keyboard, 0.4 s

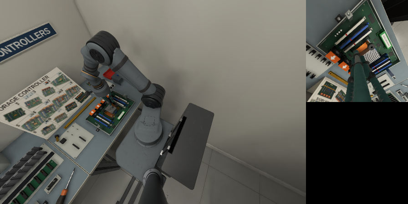R -333 685 405, 0 100 -1, 90 -1 -43, 20. Base. Camera 752, 0 86 51, 100 0 0

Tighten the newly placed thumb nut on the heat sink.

> e48 x8
